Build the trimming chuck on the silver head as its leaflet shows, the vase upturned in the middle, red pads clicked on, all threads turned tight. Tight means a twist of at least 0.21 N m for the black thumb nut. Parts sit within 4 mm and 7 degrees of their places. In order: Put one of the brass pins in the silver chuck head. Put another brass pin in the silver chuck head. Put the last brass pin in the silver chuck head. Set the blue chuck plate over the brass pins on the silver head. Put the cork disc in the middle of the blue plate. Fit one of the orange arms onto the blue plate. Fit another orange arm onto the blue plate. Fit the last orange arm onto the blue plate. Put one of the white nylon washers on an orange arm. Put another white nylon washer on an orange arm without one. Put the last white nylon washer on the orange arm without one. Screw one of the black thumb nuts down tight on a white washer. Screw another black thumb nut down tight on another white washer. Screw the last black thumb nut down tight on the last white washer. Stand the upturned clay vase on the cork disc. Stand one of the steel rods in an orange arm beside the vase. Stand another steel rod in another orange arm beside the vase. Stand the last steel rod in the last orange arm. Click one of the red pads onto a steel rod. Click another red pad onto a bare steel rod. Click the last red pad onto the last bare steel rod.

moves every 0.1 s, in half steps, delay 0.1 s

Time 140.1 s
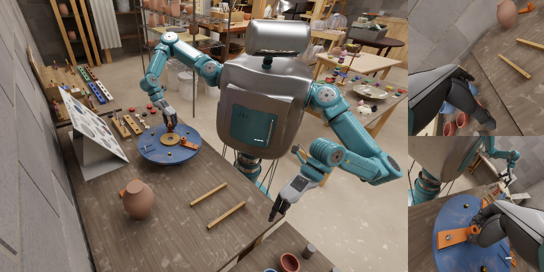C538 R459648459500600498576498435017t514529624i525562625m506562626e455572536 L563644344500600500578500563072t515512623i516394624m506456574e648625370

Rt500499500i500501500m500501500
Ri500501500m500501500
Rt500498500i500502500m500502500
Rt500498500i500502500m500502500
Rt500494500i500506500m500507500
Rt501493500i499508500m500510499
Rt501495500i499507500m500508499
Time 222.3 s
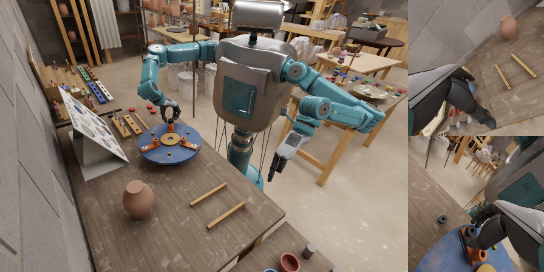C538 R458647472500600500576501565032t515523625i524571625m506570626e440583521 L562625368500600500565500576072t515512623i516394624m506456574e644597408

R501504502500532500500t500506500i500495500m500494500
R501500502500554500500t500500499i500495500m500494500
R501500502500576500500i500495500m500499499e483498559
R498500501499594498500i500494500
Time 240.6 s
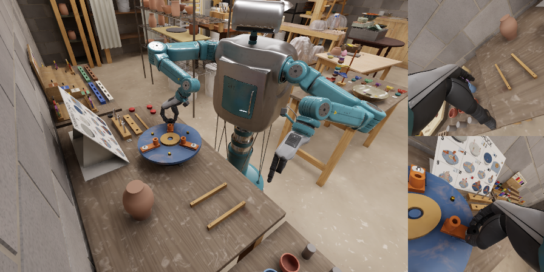C538 R458648472499600499403499524022t517527624i524562625m507565626e440580520 L561625368500600500565500576072t515512623i516394624m506456574e644596408

hold
R501500502500500500500
Rt497511497i499494498
hold
hold
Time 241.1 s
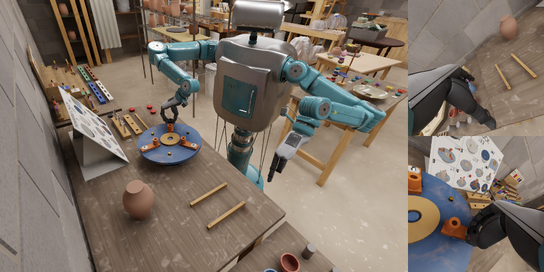C538 R457648472499600499403500525022t517527624i524562625m507565626e440580520 L561625368500600500565500576072t515512623i516394624m506456574e645596408

hold
R500500500500500500500
hold
hold
hold
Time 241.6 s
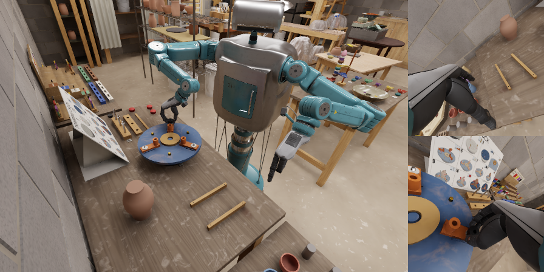C538 R457648471500600499403500525021t516526624i524561625m507565626e440580520 L561625368500600500565500576072t515512623i516394624m506456574e645596408

R500500500500500500500
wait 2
Rt498512497i499496499m499489496
R501500502t498508498i499498499m499492497
R504498505501496502500t500502500i500499500m500498500
R506496508503490500500t500499500i500501500m501501500e502482499
R505492506503478500500t500499500i500501500m501501500e499466506
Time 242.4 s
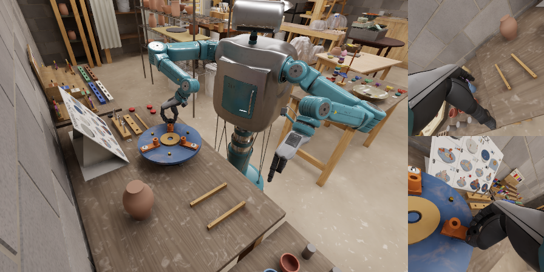C538 R457648472499600499403500523023t516526624i524562625m506565626e440579520 L561625368500600500565500576072t515512623i516394624m506456574e645596408

R504490505501464502500t499498499i500501499m500502499e497468515
R501492502501440502500t500497500i500500499m500502499e487478541
R500496500502420499500t500496500i500505499m500506499
R500498500502406499500t500498501i499506500m500505500
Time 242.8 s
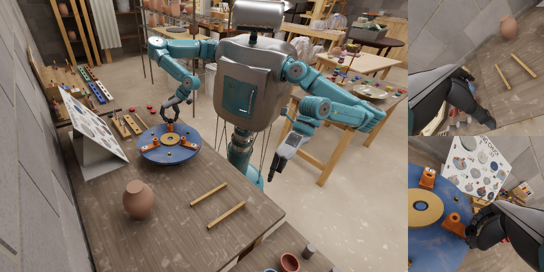C538 R458647472499600500401499490029t516523624i525566625m507568626e438574528 L561625368500600500565500576072t515512623i516394624m506456574e645596408

R500500500500400500500i499506500m499503500
R500500500500398500500t499500500i499502501
R498498501500396500500e497490612
R498498501499396498500
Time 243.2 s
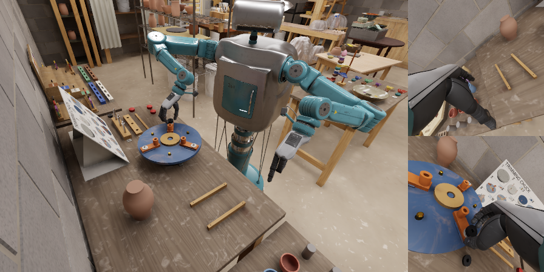C538 R458647472499600501433500426035t515522625i524572625m506572625e436572550 L561625368500600500566500576072t515512623i516394624m506456574e645596408

R500500500500400497500
R500500500500414497500e507480538
R499498498499430498500
R497498500499438498500
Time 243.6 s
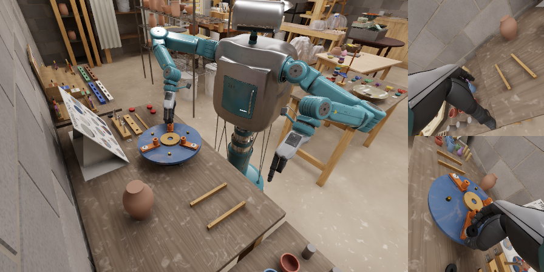C538 R458647473499600501494501400035t515522624i523572626m506572625e437569559 L561625368500600500565500576072t515512623i516394624m506456574e645596408

R497500500500442500500
R496500498500446500500e498502491
R498500497500446500500e493536501 Le500502500
R502502499500444500500m501502500e492552496
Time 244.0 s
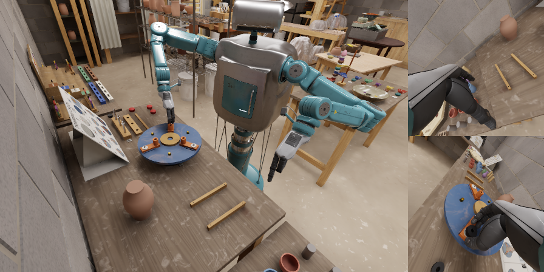C538 R458646473499600500534500406034t515522624i523572626m506569625e437569558 L562625368500600500565500576072t515512623i516394624m506456574e644596408

R502502499501430502500m501503501e491560482
R503502500503414500500m501504501
R501500502502402499500m500501500
R503500500502396499500
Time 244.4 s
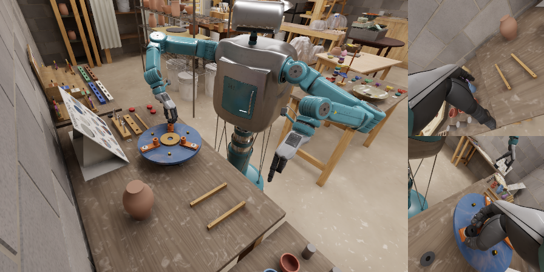C538 R458647472499600500578501437035t515522624i523572626m507572625e435578551 L562625368500600500565500576072t515512623i516394624m506456574e644597408

R502500499502394499500
R500500500500394500500e509510404
R500500500501396502500
R500500500501396502500e521496410
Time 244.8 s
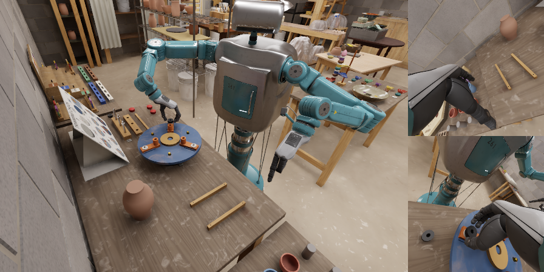C538 R458646472500600499600500508035t515522624i523572626m507572625e437581532 L561625368500600500565500576072t515512623i516394624m506456574e644596408

R500500500502410503500
R497500500502428503500e520484444
R497502500501456502500
R498500501501482502500
